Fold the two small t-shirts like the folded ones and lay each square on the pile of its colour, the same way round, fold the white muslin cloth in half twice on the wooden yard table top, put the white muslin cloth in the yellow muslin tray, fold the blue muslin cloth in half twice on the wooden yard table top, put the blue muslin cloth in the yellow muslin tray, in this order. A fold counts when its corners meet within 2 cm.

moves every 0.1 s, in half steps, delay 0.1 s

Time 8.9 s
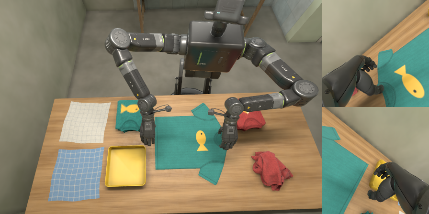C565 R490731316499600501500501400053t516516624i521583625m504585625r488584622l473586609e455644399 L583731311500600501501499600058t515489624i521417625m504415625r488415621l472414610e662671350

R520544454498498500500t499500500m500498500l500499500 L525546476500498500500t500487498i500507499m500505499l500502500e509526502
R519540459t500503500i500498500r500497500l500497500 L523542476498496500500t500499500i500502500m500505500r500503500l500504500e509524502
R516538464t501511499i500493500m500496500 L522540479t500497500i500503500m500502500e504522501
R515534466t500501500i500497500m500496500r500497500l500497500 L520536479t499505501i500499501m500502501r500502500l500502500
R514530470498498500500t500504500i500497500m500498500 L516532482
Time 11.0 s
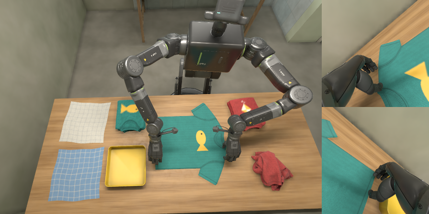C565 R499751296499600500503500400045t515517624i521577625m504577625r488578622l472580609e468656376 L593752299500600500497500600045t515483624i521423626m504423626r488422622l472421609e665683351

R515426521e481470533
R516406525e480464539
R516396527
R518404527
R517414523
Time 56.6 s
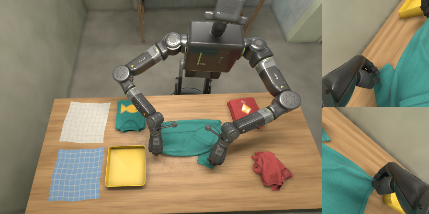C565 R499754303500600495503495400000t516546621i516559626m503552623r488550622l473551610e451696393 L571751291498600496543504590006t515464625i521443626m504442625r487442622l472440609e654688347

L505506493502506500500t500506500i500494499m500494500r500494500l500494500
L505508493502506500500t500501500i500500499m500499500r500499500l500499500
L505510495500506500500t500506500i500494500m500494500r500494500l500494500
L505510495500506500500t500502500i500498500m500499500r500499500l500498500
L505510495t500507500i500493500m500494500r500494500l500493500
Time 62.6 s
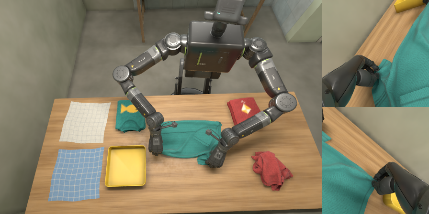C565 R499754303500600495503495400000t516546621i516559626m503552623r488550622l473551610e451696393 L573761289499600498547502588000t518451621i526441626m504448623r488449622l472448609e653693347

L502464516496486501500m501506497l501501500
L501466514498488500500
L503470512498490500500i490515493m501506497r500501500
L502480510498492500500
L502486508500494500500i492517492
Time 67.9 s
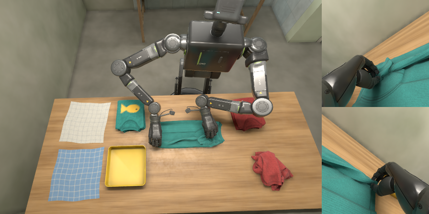C565 R498761314502591458503458409008t515535624i521558625m504559625r488559622l472559609e444704411 L573759326512591461472541587008t515464624i521442625m504441625r488443621l473441609e632702346

R502498508502500502500t500498500i500504500m500503500r500504500l500504500 L502496508502506502500i500496500m500497500r500496500l500496500
R502496508 L502498508504506501500t500499499i500498500
R502496510502500500500t500498500i500503500m500503500r500503500l500503500 L502498510504506501500t500501500i500497501m500497500r500497500l500497500
R502496510504500499500t500498500i500503500l500503500 L502498510504508501500t500502500i500497500m500497500r500497500l500497500
R502498510504500501500t500497500i500503500m500503500r500503500l500503500 L503498512506508501500i500497500m500497500r500497500l500497500
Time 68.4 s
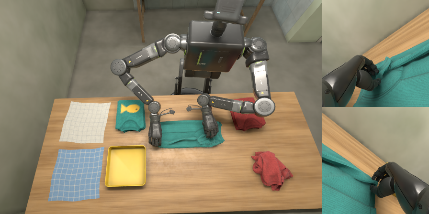C565 R498761316501592460503460408016t515531624i521562625m504563625r488563622l472565609e444703412 L573759328509593463477538590017t515469624i521438625m504437625r488437622l472435609e634702346

R503498512504500501500 L503496512507508503500t500502500
R502498516506500501500t500497500i500502500m500503500r500503500l500502500 L502496516509508502500t500502500i500497500m500498500r500498500l500497500
R501496520506500501500t500497500i500502500l500502500 L502496520509510502500t500503500m500498500r500498500
R501496524506500501500t500497500i500503500m500502500r500502500l500503500 L503496524511512502500t500503500i500497500m500497500r500497500l500497500e516488498
R500496527508500500500m500502500r500502500 L504496528513512503500e518486498
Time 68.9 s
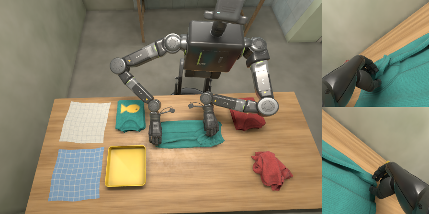C565 R498760319501594465503465407024t515527624i521566625m504567625r488567622l472569609e443701413 L573759331505595469484531594024t515473624i521433625m504434625r488433622l472431609e638700346

R502496526510500500500t500498500m500502500r500502500l500502500 L504496528515512503500t500502500i500498500m500498500r500498500l500498500
R501494522511500502500 L505496523515514503500
R502494516511500502500 L505494515515516501500
R502494508510498500500 L508494508512518499500
R500492502510496500500 L511490502510520500500
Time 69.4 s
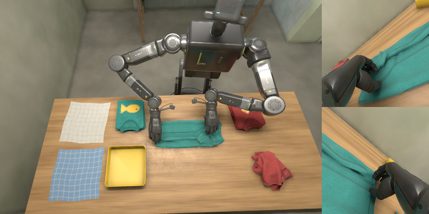C565 R498760325501596473503473404029t515525624i521568625m504569625r488570622l472571609e442698415 L573758338501598481495519598029t515475624i521431625m504431625r488430622l472428609e644697346

R498488498511492502500 L513488501508520500500
R498484498511488502500 L516484500508522500500
R498482500508484500500 L518482500508524500500
R498480500508482500500 L520478499508524500500e552464513
R496478499509480502500 L522476499506524501500e551460515
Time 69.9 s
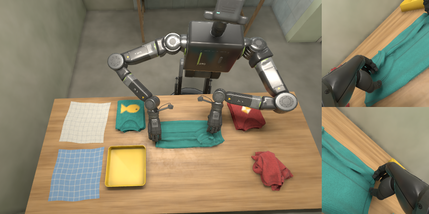C565 R497757326502598482512482402029t515525624i521568625m504569625r488570622l472571609e441695414 L576756338499599490515510598030t515475624i521431625m504431625r488430622l472428609e656691348

R498476498509478502500 L524476497506524499500
R498476498509476502500 L526476498506526499500
R495474497509474502500 L526476498506526499500
R496474499507474503500 L528476496504524499500
R498474498507476503500 L526474496504522499500
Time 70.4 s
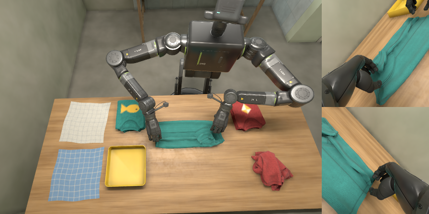C565 R496752325503599490532490406029t515525624i521568625m504569625r488570622l472571609e440690414 L582750338498600496537505593030t515475624i521431625m504431625r488430622l472428609e669682353

R498476498507476503500 L524476497504522499500
R498476498505476503500 L524476497502522500500
R498476498505476503500 L526476496502522500500
R498476498505476503500 L524476497502522498500
R498476498505478503500 L523478495502520498500
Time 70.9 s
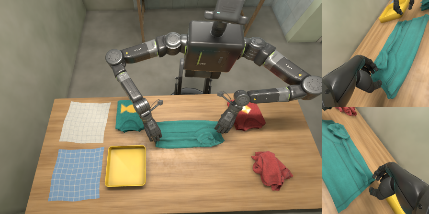C565 R495746325503600496552495415029t515525624i521568625m504569625r488570622l472571609e441687413 L589744336499600499556502583030t515475624i521431625m504431625r488430622l472428609e680675360

R498478498505478503500 L521478495502520500500e522474524
R498480498503480503500 L521478493502518500500
R500486500502488502500 L514486497500512500500
R500492500500496502500
hold
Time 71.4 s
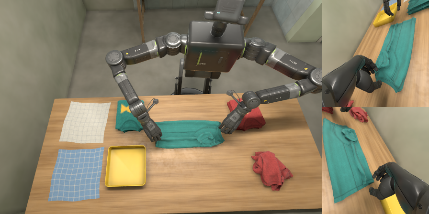C565 R494741324501600500566499425029t515525624i521568625m504569625r488570622l472571609e441687410 L593739335500600500568500573030t515475624i521431625m504431625r488430622l472428609e686670366

R502498502500500500500
Re500494500
hold
hold
hold
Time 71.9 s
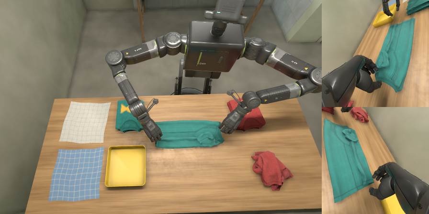C565 R494741324500600500567500425029t515525624i521568625m504569625r488570622l472571609e441686410 L593739335500600500569500573030t515475624i521431625m504431625r488430622l472428609e686670366

R500498502
R498498502
hold
hold
hold
R510498498503504503500t500499500i500502500m500501500r500501500l500501500 L494498493503494497500t500501500i500499500m500499500r500499500l500499500
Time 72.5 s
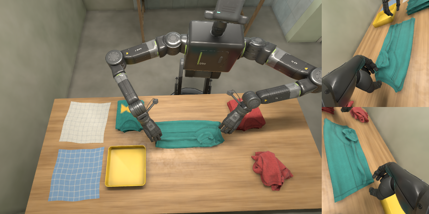C565 R494741324500600500567500425029t515525624i521568625m504569625r488570622l472571609e441686410 L593739335500600500569500573030t515475624i521431625m504431625r488430622l472428609e686670366

R519498494508510506500t500498500i500503500m500502500r500502500l500502500 L484498485507488494500t500502500i500498500m500498500r500498500l500498500
R524498490508514508500 L477500481510484492500
R524498488510516508500t501497500i499502500m500502500r500503500l500503500 L475500479510482492500t500503500i500498500m500498500r500498500l500498500
R528498488512516510500i499502500m500502500 L472500476512480491500i500498500m500498500r500498500l500498500
R532500487513518511500t500497500i500502500m500503500r500502500l500503500 L469500472514478491500t500503500i500498500m500498500r500498500l500498500
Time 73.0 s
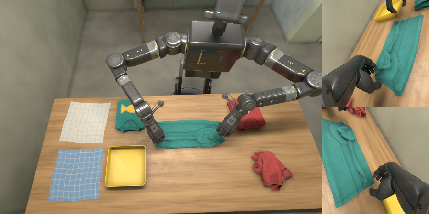C565 R498741322496600506559508420034t515523624i521571625m504571625r488572622l472574609e443686404 L589739331505600507560492579034t515477624i521429625m504429625r488428622l472426609e678668359

R536502486515520511500t500497500i500503500m500503500r500502500 L465504471514476491500t500503500i500497500m500497500r500497500l500497500
R540502485517524511500r500502500l501502500 L462504468516474490500
R542504484519524510500t500497500i500503500m500503500r500503500l501503500e537490438 L460506466519472492500t501503500i500497500m500497500r500497500l500497500
R542506484519524510500r500503500l500503500 L460508466519472492500e428500471
R540506485519524510500t500497500i500503500m500503500r500503500l500503500 L462510468519472494500t500503500i500497500m500497500r500497500l500497500e429504475
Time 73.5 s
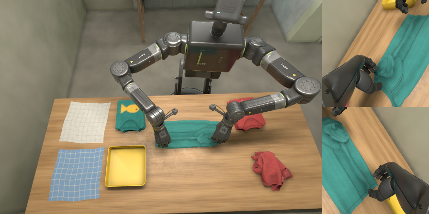C565 R506743319490597523542525413042t515519624i521575625m504575625r487575622l473578609e451685389 L580740323510597524540474588041t515481624i521425625m504425625r487424622l472423609e660667350

R536508486518522508500l500502500 L466510469517474494500
R530510489515518505500t500497500i500502500m500502500r500502500l500502500 L472514478514478497500t500503500i500498500m500497500r500497500l500497500
R523514495511514504500 L478516484512484497500
R516514498507508503500i500501500 L488516490506490499500i500499500
R508514500 L495518495502494500500
